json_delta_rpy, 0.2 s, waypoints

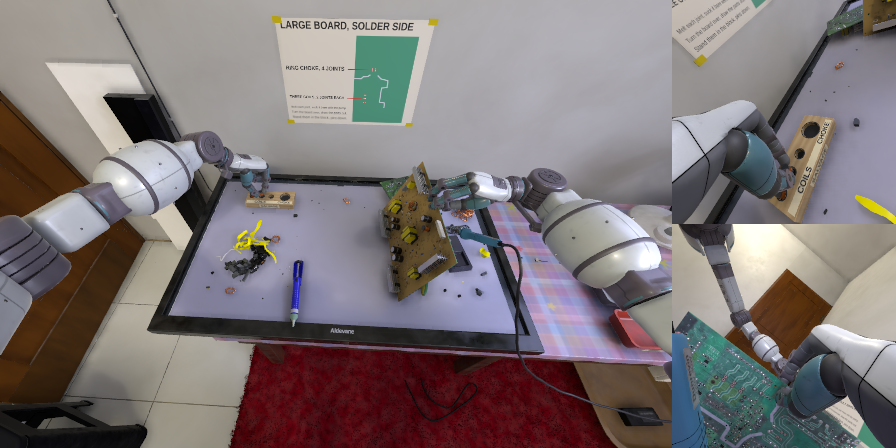R 697 -261 806, 8 80 -59, -6 60 80, 0, tips 21 51 152, 29 69 153, 6 69 153. L 902 265 656, -2 0 -100, -73 68 2, 0, tips 21 -43 153, 24 -72 155, 9 -56 79. Base. Head 0 52. Camera 231 0 1314, 62 0 -78, 0 -100 0

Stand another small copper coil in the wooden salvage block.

{"right": {"position": {"x": -0.2, "y": 0.4, "z": 1.6}, "rotation": {"roll": 0.5, "pitch": -0.2, "yaw": -0.4}, "thumb": {"thumb_x": 1.9, "thumb_y": 21.2, "thumb_z": -8.7}, "index": {"index_x": 0.1, "index_y": -18.0, "index_z": -8.0}, "middle": {"middle_x": 0.3, "middle_y": -10.8, "middle_z": -6.7}}, "left": {"position": {"x": -0.3, "y": -0.9, "z": -1.6}, "rotation": {"roll": 0.0, "pitch": -0.1, "yaw": 0.0}, "grip": 0.01, "thumb": {"thumb_x": 0.9, "thumb_y": -7.1, "thumb_z": -1.9}, "index": {"index_x": 1.2, "index_y": 7.0, "index_z": -1.7}, "middle": {"middle_x": 0.0, "middle_y": 0.0, "middle_z": 0.7}}, "base": {"forward": 0.3, "left": 0.4, "turn_left": 0.0}}
